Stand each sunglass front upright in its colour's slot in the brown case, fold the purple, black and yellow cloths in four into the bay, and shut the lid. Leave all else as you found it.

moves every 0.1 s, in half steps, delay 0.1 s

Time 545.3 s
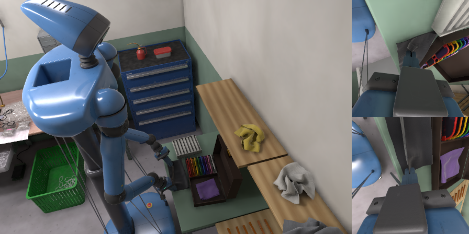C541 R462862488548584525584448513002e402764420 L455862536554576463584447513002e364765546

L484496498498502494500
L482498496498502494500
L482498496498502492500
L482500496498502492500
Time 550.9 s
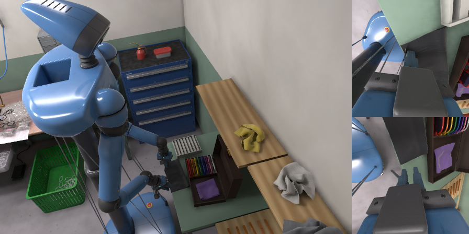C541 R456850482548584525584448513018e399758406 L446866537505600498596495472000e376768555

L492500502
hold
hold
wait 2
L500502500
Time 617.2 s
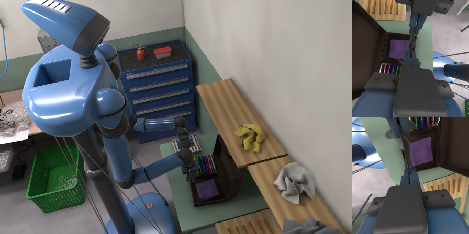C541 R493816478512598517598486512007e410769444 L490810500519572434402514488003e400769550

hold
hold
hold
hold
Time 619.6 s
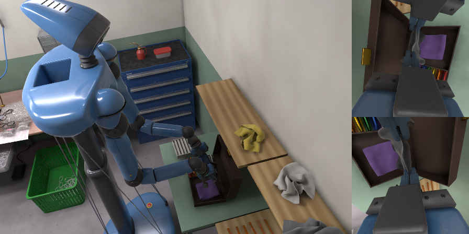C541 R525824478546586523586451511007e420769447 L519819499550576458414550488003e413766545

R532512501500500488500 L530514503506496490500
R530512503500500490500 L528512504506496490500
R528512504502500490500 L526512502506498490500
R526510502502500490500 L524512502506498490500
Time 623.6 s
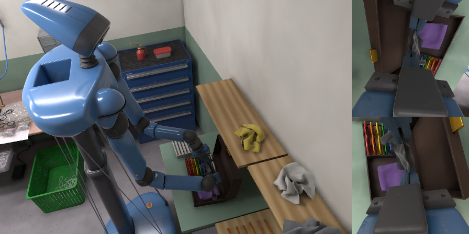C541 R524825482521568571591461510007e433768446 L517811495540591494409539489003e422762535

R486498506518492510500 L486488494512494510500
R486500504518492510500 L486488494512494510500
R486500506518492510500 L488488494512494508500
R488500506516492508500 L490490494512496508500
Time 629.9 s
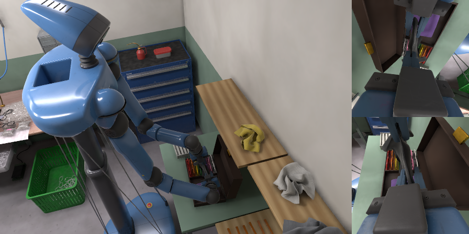C541 R516824486500543590595472513023e444765443 L510805492525595519405528487003e429757526

hold
hold
R494498508506498502500 L496498504506500502500
R490498514512496504500 L492496506510498504500
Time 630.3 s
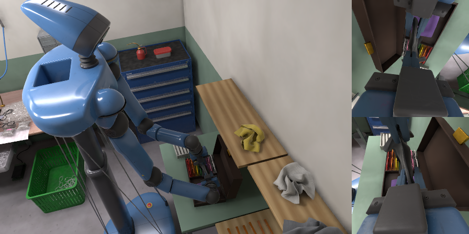C541 R516824487500541591595473513023e444765443 L509805492525595520405528487003e429757525

R488498518514496504500 L488496508514496504500
R486498522516496502500 L486496510516494504500
R482498524518494502500 L484496510518494504500
R482496526520494504500 L484494510520496504500
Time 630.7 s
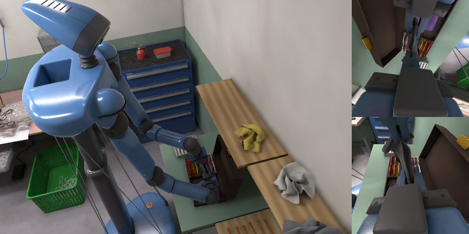C541 R512824491495529595595473513023e447764443 L507804494521592532405527487003e430756523

R482496526520496504500 L484494512520496504500
R482496526520496504500 L484494512518494504500
R482498526518494504500 L484496512518494504500
R486498522516494504500 L488496510516496504500
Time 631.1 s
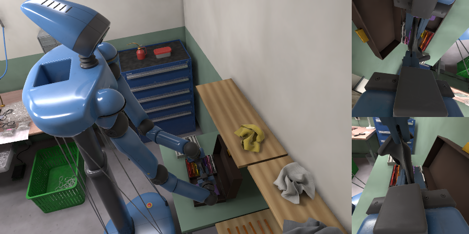C541 R509823497492516598596474512023e452763444 L504803496518588544404526487003e430755521

R488498520516496502500 L490496508514496504500
R488498518512496502500 L490496508512496502500
R492498520 L492498516
R496498518502500500500 L494500518
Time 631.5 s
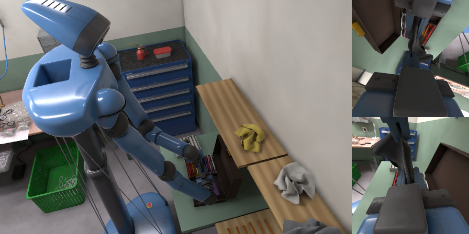C541 R507822502488506599596474513023e462758445 L501803499515583554404526487003e431754519

R498500492 L498500492
R503500470 L501498470
R502500492 L502498492
R498500524 L498500524
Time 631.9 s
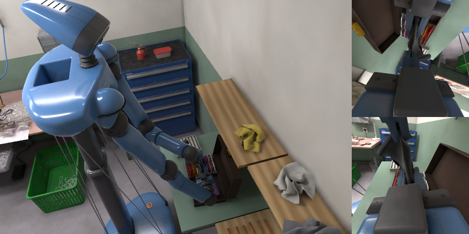C541 R507822500488505599596474512023e464757444 L501802497515583554404526487003e431753518

R496500512 L498502512
R500498486 L500500486
L500498486
R500500500 L500498500
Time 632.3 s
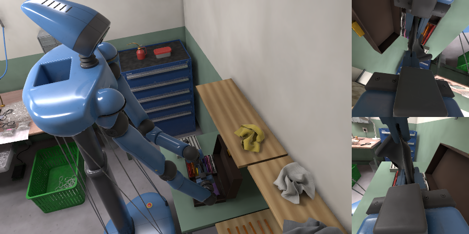C541 R506823500488505599596474513023e463757445 L501803498515583553404526487003e431753518

hold
hold
R500498502
hold
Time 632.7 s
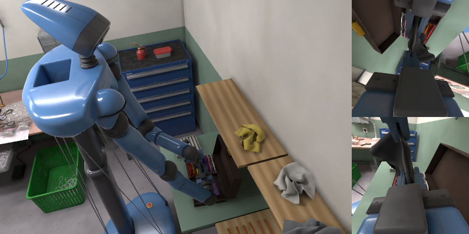C541 R506823500488505599596474513023e463757445 L501803498515583553404526487003e431753518

hold
hold
hold
L500500500
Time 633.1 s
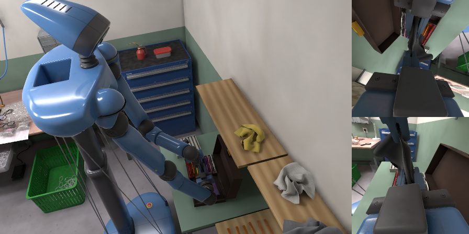C541 R506822501488505599596474513023e463757445 L501802498515583553404526487003e431753518

hold
hold
hold
hold
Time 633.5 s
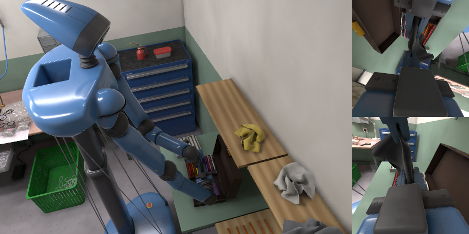C541 R506823501488505599596474513023e463757445 L501803498515583553404526487003e431753518

hold
hold
hold
hold
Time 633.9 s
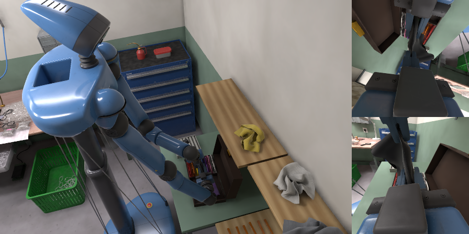C541 R506823501488505599596474513023e463757445 L501803498515583553404526487003e431753518

R500500500500500500492
hold
hold
hold
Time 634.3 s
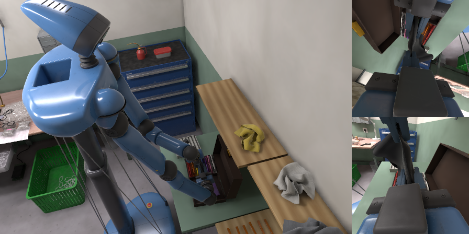C541 R506823501488505599596474513023e463757445 L501803498515583553404526487003e431753518

hold
hold
R498500500500500500494
hold
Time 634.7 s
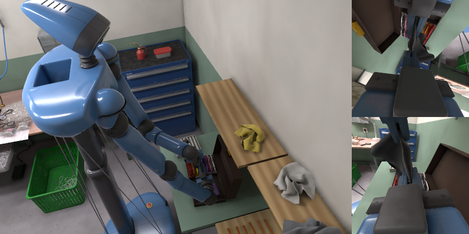C541 R506823501488505599596474513008e463757445 L501803498515583553404526487003e431753518

R500498500
hold
hold
hold
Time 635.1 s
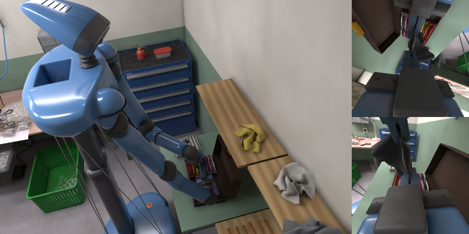C541 R506822501488505599596474513008e463757445 L501803498515583553404526487003e431753518

hold
hold
hold
hold
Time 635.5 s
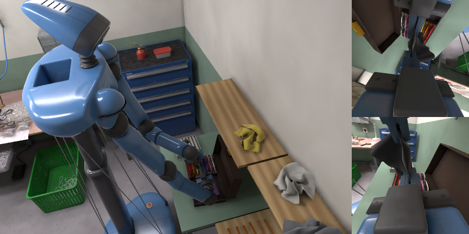C541 R506822501488505599596474513008e463757445 L501803498515583553404526487003e431753518

hold
hold
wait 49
R502502496496500498500 L500500500496502500500
R504502492490502498500 L502502498492502498500
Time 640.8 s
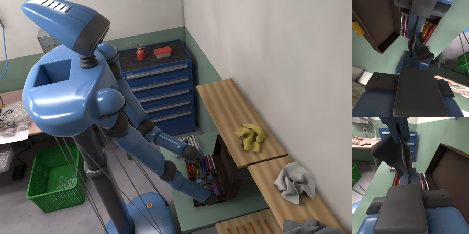C541 R506823501488506599596474513008e462758445 L501803498515583553404526487003e431754519

R504500490488504496500 L504502498490504496500
R504500490486506496500 L504502498488504496500
R506500488486506496500 L504504498486504496500
R508500488486506496500 L506506498486506496500
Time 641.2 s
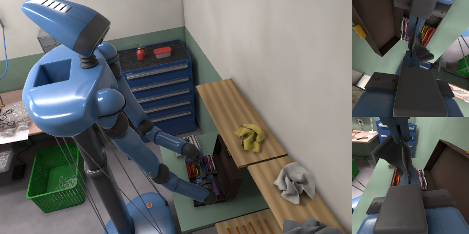C541 R508823499491514599595473513008e452763445 L502803498518587547405527488003e429755521

R510500488484506494500 L508506500486506496500
R510500486484506494500 L508506500484506494500
R510500486484508494500 L508506498482506494500
R510502486482508494500 L508506498482506494500
